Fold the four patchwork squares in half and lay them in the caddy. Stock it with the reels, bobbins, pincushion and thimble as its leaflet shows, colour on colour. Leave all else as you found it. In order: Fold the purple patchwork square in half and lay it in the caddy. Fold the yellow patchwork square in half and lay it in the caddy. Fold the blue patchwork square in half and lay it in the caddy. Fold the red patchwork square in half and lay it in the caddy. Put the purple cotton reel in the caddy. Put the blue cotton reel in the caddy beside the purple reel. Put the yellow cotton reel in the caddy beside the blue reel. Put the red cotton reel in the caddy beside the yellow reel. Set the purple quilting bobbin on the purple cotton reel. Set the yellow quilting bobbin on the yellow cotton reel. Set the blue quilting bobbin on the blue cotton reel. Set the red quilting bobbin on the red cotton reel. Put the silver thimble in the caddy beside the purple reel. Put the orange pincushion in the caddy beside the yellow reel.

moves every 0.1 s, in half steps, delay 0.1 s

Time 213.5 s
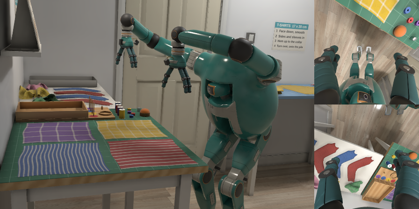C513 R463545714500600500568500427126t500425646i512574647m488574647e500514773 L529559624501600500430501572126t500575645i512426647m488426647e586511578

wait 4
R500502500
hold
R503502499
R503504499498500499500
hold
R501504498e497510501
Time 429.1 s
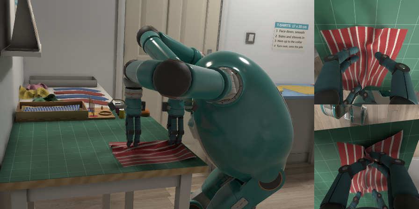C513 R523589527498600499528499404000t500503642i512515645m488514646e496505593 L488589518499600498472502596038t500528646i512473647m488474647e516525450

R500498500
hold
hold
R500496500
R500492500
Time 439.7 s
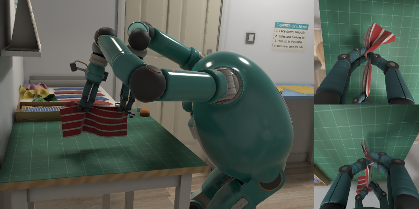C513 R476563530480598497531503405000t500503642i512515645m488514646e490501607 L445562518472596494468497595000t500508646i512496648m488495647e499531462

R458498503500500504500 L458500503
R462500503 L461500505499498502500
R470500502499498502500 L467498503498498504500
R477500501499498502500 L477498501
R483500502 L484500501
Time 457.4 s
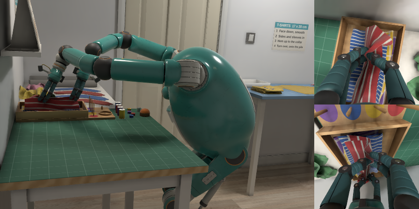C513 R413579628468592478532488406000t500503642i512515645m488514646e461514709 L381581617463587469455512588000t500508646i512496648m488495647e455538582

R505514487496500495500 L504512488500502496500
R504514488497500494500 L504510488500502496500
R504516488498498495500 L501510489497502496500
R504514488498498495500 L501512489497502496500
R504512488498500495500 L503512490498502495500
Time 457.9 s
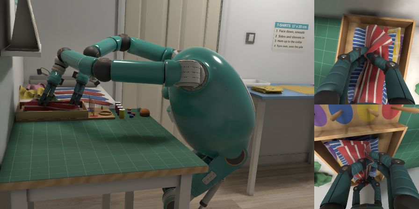C513 R414584624473593475532485407000t500503642i512515645m488514646e459517706 L382584613466588468457515589000t500508646i512496648m488495647e455539579

R503512490498500495500 L503508490
R504510493 L502506492499500497500
R502506496 L501504494499500497500
R501502498
hold
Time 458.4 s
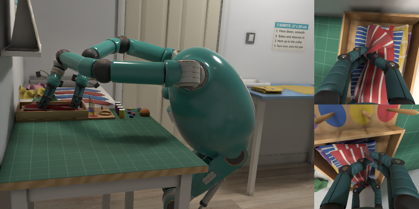C513 R415586622476593474532483407000t500503642i512515645m488514646e459519705 L382586611468589468458517589000t500508646i512496648m488495647e455540578

L500500500
hold
R500500500501500498500
R500500500503500499500 L499500497504498502500
R501500498505500503500 L499500497505496503500
R502500496510500503500e501486480 L500500496509492505500
R502500496513500505500 L502500496512490506500
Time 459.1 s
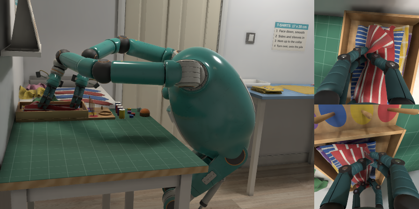C513 R414586622475594477532486406000t500503642i512515645m488514646e459518702 L382586611468590470456514589000t500508646i512496648m488495647e455540576

R502498496515500506500 L501500494516488508500
R502498496518500505500 L501498494518486509500
R502500496518500505500 L501500494518486509500
R502500496517500507500 L501500494517486511500
R502500496517500507500 L501500494517484511500
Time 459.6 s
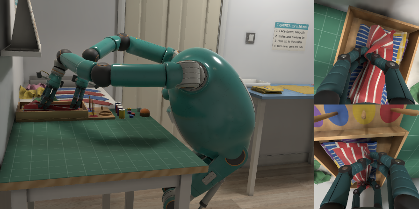C513 R415586621470595492532502405000t500503642i512515645m488514646e459515694 L383586610463590479445497583000t500508646i512496648m488495647e455543567

R502502496518500505500 L501500494519484512500
R502502496518500505500 L501500494519486512500
R503500495518500505500 L501500494516486513500
R504498497515500506500 L501500494512486511500
R504500497513500505500 L500500496509490509500
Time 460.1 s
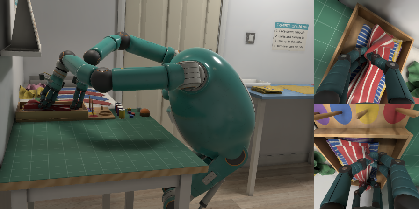C513 R415586621465593507532519407000t500503642i512515645m488514646e460513684 L383586608455588487436477573000t500508646i512496648m488495647e457547558

R501500498510500503500 L499500497508492506500
R501502498506500501500 L499500497508494506500
L498500499504496505500
hold
hold
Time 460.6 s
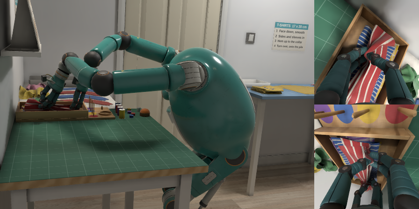C513 R415586620463592513531526408000t500503642i512515645m488514646e461513681 L384586608450586490433469568000t500508646i512496648m488495647e458548556

hold
R503500499496500498500 L498500499496502498500t500475485
R502500501492500498500t500508494i500491497m500487495e500494518 L498500499492504494500t500483490i500514491m500511493
R504500502487498495500t500490500i500499500m500498499e498496526 L498500499488506489500t500500497i500497497m500497498e496494525
R504500502483498493500t500478503i500505502m500505501 L498500499485508485500t500512500i500486499m500486500
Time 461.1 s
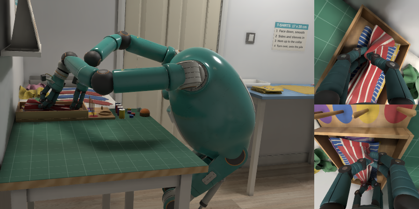C513 R415586620464593508532520407000t500501642i512514645m488513646e460512684 L384585608454588487434476571000t500507645i512495647m488494646e458547559

R502502496480500492500t500476503i500507502m500508501 L500504500482512484500t500515501i500484500m500485501
R503498490479500493500i500506502 L503500499479514484500i500486500
R503498490477500492500t500493501m500504501 L502498496477514483500t500505500i500494500m500495500
R502500492475500492500t500499500m500501500 L500498491477514483500t500501500
R502500492475500492500 L497498489477514483500
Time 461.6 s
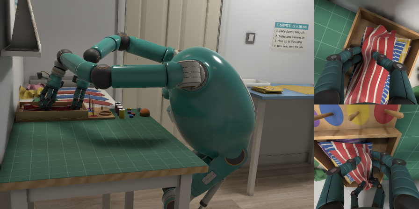C513 R416586618471595489533498405025t500478645i512520647m488520647e459516694 L384585606466591475441501581024t500521645i512480646m488480647e456543568

R504498488477500492500 L496496487479512484500
R505498487479500493500 L495494484478512486500
R505500487479500493500e499512524 L494496481477514488500
R504498488479500493500 L492496480479514489500
R503498490482500495500 L491498482482514491500
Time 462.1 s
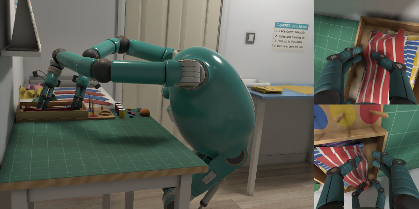C513 R417585614478592469532476408024t500479645i512520647m488520647e458519701 L383584601474588460454525585024t500521645i512480646m488480646e455538577

R503500490487500495500 L490500484488512494500
R504496488490500497500 L490498484491510495500
R504496488495500497500 L492498485494508499500
R504496488 L494498486499508502500
R503494490502500501500 L496496487502508501500
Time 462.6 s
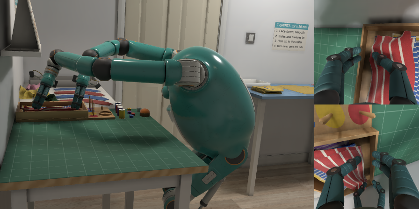C513 R418585611481590462531468410024t500479645i512520647m488520647e458522703 L381584597473585455462533586024t500521645i512480646m488480646e455537578

R503488490505500503500 L498492487504506502500
R505480491508500502500 L503484490508504502500
R506474492512500504500 L506476492512504504500
R505468494516500504500 L510470494515504506500
R507466495517500502500 L513468496517504507500
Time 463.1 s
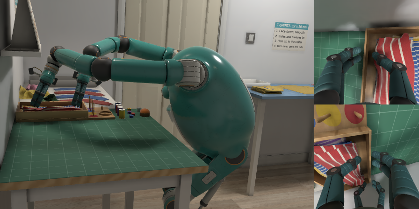C513 R420579609478593470532478408024t500479645i512520647m488520647e459516696 L381579594468588464466524591024t500521645i512480646m488480646e456536566

R510466494518498500500 L517468498518504505500
R509470496516498499500e510468467 L519472499518504505500
R508478497512500502500e508476475 L515478497513502505500
R505486498510500503500e507484483 L511486497510500503500
R503492499 L504490500
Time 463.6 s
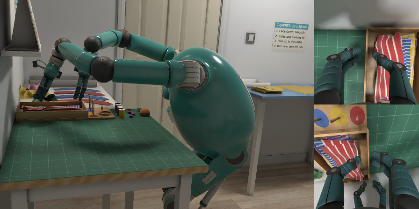C513 R422572608477596482533491406024t500479645i512520647m488520647e461510689 L385572594463590478468510594024t500521645i512480646m488480646e458535555

hold
L500502500
hold
hold
hold
R504498502500502500500t500494500i500506500m500506500 L507498495503500499500t500501500i500499500m500499500
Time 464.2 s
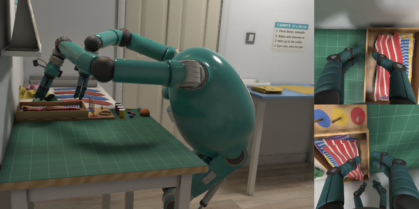C513 R422572608477596483533491406024t500479645i512520647m488520647e461509689 L386572594463590478468509594024t500521645i512480646m488480646e458535554

R509496505501504498500 L515496488
R514494507502506496500 L525492479505500498500
R518494509502510496500 L533490472509500496500
R523494512505512496500 L540490467510500494500
R527492514505514494500 L544490467510500494500
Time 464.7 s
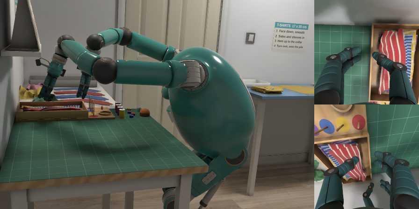C513 R426570611478597486525492404036t500473645i512526647m488526647e462507690 L393570588465592484468504595026t500522645i512479646m488479646e462535544

R527492517503514495500 L546490468512500495500
R527494517503514495500 L545492469512500495500
R527496517504516493500 L544494471510500494500
R527498517504518493500 L545496474510500494500
R529498518503518495500 L545498478512500495500
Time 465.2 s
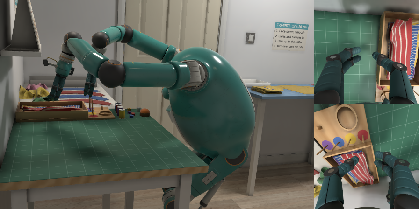C513 R434569616482598492510494401036t500473645i512526647m488526647e463504692 L406568580470595494468496595026t500522645i512479646m488479646e470536530

R531500518501518494500 L543500482512500495500
R530500520502520492500e507486513 L543502482512500495500
R530500520502522492500e508484511 L543502482512502495500
R530502520501522494500 L542502484512502495500
R530502520501522494500 L541504486512502495500
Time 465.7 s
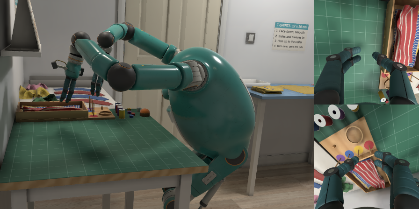C513 R442569621487599497490495401036t500473645i512526647m488526647e464501696 L418568576473596505468486594026t500522645i512479646m488479646e480536519

R531504523501522494500 L542506488513502493500
R531504523501524494500 L543506491513500493500
R532504521501524494500 L545508492512500495500
R532504521501524494500 L544508494512502495500
R532504521499524493500 L542508497512504495500
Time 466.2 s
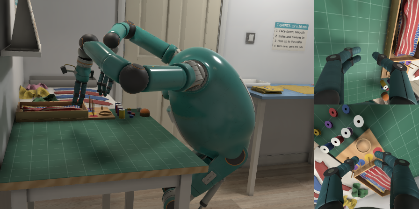C513 R450570627492600500470497405036t500473645i512526647m488526647e465499700 L430570574477596516468477592026t500522645i512479646m488479646e488536511

R531506518499524493500 L543508500512504495500
R531510518500524496500e507490513 L544510503513502493500
R533514519500522496500e508490515 L546514503513502493500
R533518519498522495500e505496516 L547518504513504496500
R531522518498524495500 L546520506513504496500
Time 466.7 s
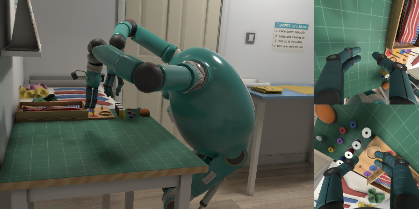C513 R460573633497600500447498415036t500473645i512526647m488526647e467497706 L443574575483594529470467589026t500522645i512479646m488479646e503532503

R528522515500522496500 L542518506512502495500
R525520513500518496500 L537518508510502494500
R518516509499512497500 L529512506509502496500
R511512508498508499500 L518508505506502497500
R507506504500504500500 L508506502
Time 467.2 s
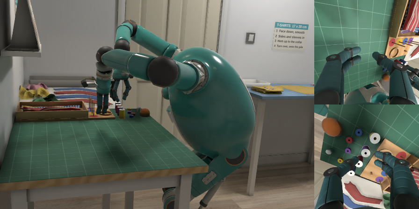C513 R466578636500600499435499424036t500473645i512526647m488526647e467498708 L452577577487592538470460587026t500522645i512479646m488479646e511527501

hold
hold
hold
R498506499
R497514501
R497522501 L500500500
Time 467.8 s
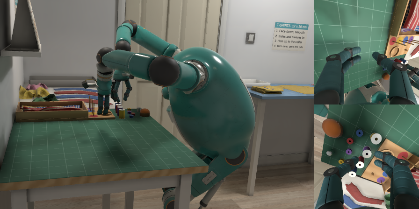C513 R466579636500600500435500424036t500473645i512526647m488526647e467498708 L453578577487592538470460587026t500522645i512479646m488479646e511527501

R500526500
R500526500
R500526500
R500526500
R500524500e497504494
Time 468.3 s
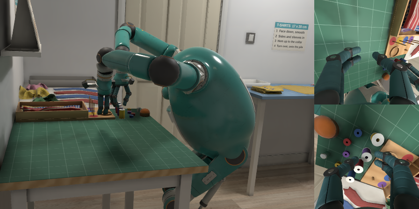C513 R466585636500600500435500424036t500473645i512526647m488526647e465501707 L453578577487592538470460587026t500522645i512479646m488479646e511527501

R500516500
R500508500
hold
hold
hold
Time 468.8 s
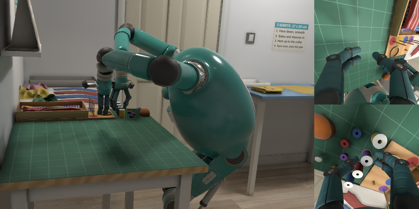C513 R466589636500600500435500424036t500473645i512526647m488526647e464502706 L453578577487592538470460587026t500522645i512479646m488479646e511527501

Rt500505500i500494500m500495500
hold
Rm500495500
Rt500505500i500494500m500495500
Ri500494500m500495500
Rt500504500i500494500m500495500
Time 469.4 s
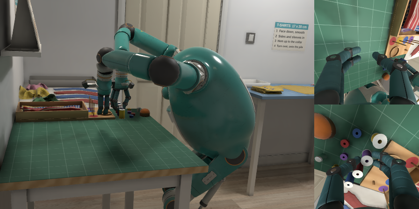C513 R466589636500600500435500424022t500480645i512518647m488519647e464502706 L453578577487592538470460587026t500522645i512479646m488479646e511527501

Rt500499500i500494500m500498500
Rt500503499i500498499m500498499
Rt500507498i500496498m500496499
Rt500510497i500496498m500495498
Rt500508497
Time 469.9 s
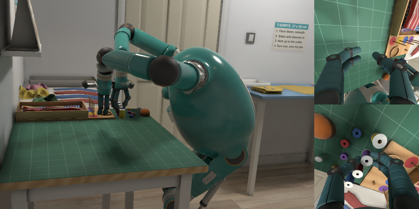C513 R466589636500600500435500424019t500481645i512516647m488518647e464502706 L453578577487592538470460587026t500522645i512479646m488479646e511527501

Ri500494498m500494498
Rt500507498
hold
hold
R500492500t500508497
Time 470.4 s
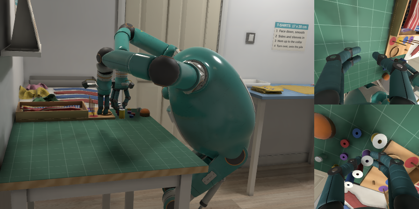C513 R466589636500600500435500424019t500481645i512516647m488518647e464502706 L453578577487592538470460587026t500522645i512479646m488479646e511527501

R500484500
R500476500i500493497m500493498
R500468500
R500462500
R497458501t500509497
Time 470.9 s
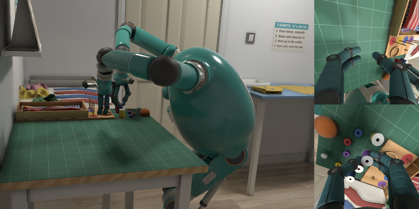C513 R466582636500600500435500424018t500481645i512516646m488517646e466499708 L453578577487592538470460587026t500522645i512479646m488479646e511527501

R492458503i500493498
R484458505
R475460509m500493498
R471464512e510488514
R466474514t500510497e507494513
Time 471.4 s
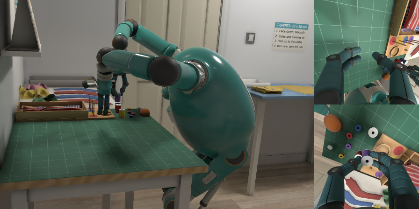C513 R461571638500600500435499424018t500481645i512516647m488517647e469496711 L453578577487592538470460587026t500522645i512479646m488479646e511527501

R466482514e503500511
R464488513e502502510
R463492515
R460494515
R458494516
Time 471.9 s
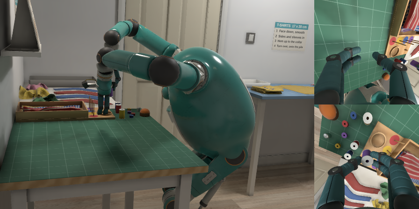C513 R451567642500600500435500424018t500482645i512516647m488518647e469497714 L453578577487592538470460587026t500522645i512479646m488479646e512527501

R455494517
R455496517
R456498515
R456498515e496506498
R456500515e496506498
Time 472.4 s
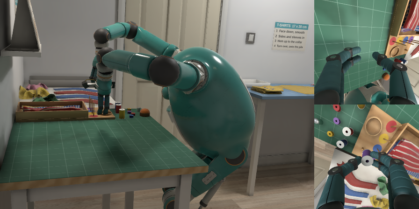C513 R438566647500600500435500424018t500482645i512516647m488518647e468500715 L453578577487592538470460587026t500522645i512479646m488479646e511527501

R459502514e495508497
R462506512e495510497
R468506510e493512496
R476504508e495508497
R484502505e497502496
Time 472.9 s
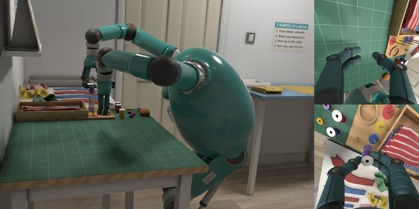C513 R428567650500600500435500424018t500482645i512516647m488518647e466502714 L452577577487592538470460587026t500522645i512479646m488479646e512527501

R492504503
hold
hold
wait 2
R498502504
R495504504
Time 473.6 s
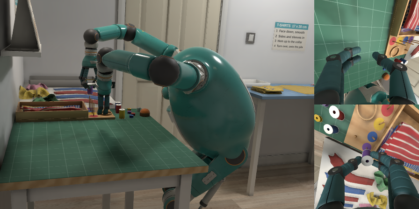C513 R427568650500600500435500424018t500482645i512516647m488518647e466503714 L453578577487592538470460587026t500522645i512479646m488479646e511527501

R496506503
R498508499
R500510500
R500510500
R500508500
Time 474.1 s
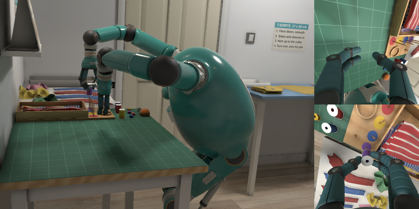C513 R427570651500600500435500424018t500482645i512516647m488518647e466504714 L453578577487592538470460587026t500522645i512479646m488479646e511527501

R500510500
R500514500
R500516500
R500518500
R500522500
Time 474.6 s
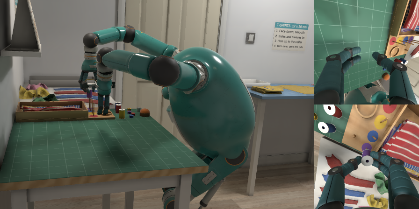C513 R427573651500600500435500424018t500482645i512516647m488518647e465506715 L453578577487592538470460587026t500522645i512479646m488479646e511527501

R500524500
R500526500
R500526500
R500524500e496508498
R500520500e497504496
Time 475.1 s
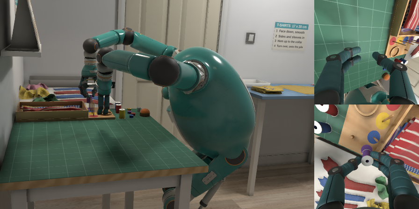C513 R427580651500600500435500424018t500482645i512516647m488518647e464509715 L453578577487592538470460587026t500522645i512479646m488479646e511527501

R500514500e498504499
R500508500e500500500
R500506500
hold
hold
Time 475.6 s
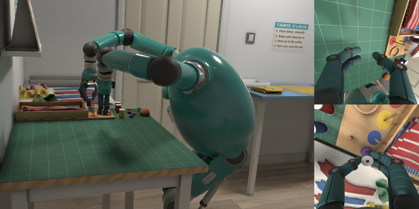C513 R427583651500600500435500424018t500482645i512516647m488518647e463509714 L453578577487592538470460587026t500522645i512479646m488479646e511527501

hold
Rt500505499i500496499m500496499
Rt500501500i500499500m500499500
Rt500499500i500502500m500502500
Rt500498500i500503500m500503500
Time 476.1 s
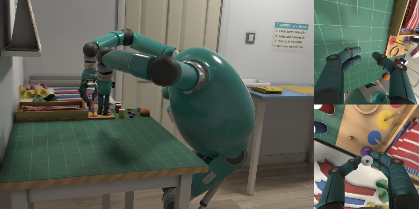C513 R427583651500600500435500424021t500480646i512517647m488519647e463509714 L453578577487592538470460587026t500522645i512479646m488479646e511527501

Rt500496500i500504500m500504500
Rt500492500i500509500m500507500
Rt500494500
hold
hold
hold
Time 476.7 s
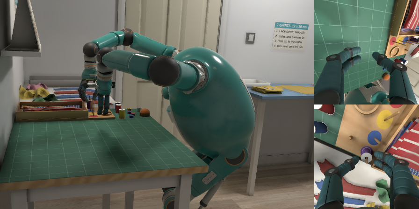C513 R427583651500600500435500424037t500473646i512527647m488526647e463509714 L453578577487592538470460587026t500522645i512479646m488479646e511527501

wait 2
R500498500i500499500
hold
R500494500
R500486500
R500476500
R500466500
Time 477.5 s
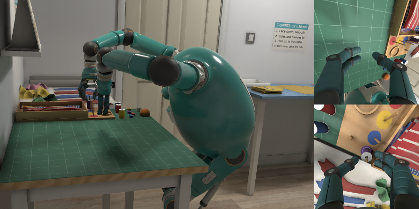C513 R427581651500600500435500424036t500473646i512526647m488526647e464508714 L453578577487592538470460587026t500522645i512479646m488479646e511527501

R506464501
R516464504
R529472509
R544482511
R551492515e520482531
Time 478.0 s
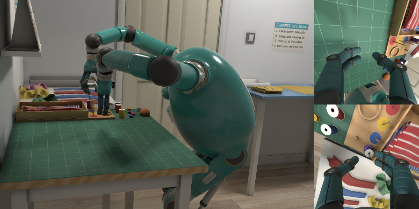C513 R431572652499600500435499424036t500473646i512526647m488526647e467504719 L453578577487592538470460587026t500522645i512479646m488479646e511527501

R552500516e519484528
R553504514e517488527
R553506514
R553510514
R551512515
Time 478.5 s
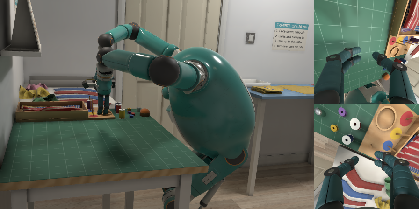C513 R446573656499600500435499424036t500473646i512526647m488526647e472501727 L453578577487592538470460587026t500522645i512479646m488479646e512527501

R547514513
R544516511
R536522510
R528528508
R521528507e500506504
